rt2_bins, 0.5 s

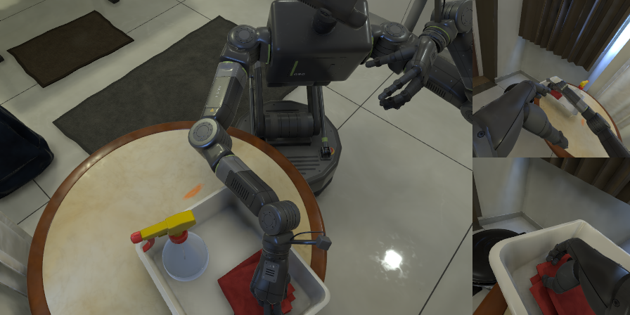R 833 -170 697, 22 18 -96, 89 -43 12, 29, tips 15 25 124, 23 69 126, 6 69 125, -10 40 66, -22 39 59. L 433 62 1020, 2 -85 -53, -100 1 -5, 96, tips 15 12 123, 21 -106 124, 4 -106 125, -13 -107 122, -28 -104 102. Camera 1023 -284 1581, -57 3 -82, 4 100 0

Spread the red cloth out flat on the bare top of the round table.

0 128 128 125 128 128 128 172 128 127 128 128 128 128 129 129 128 128 128 128 128 128 128 128 128 128 128 128 128 0 128 128 128 128 128 128 128 128 128 128 128 128 128 128 128
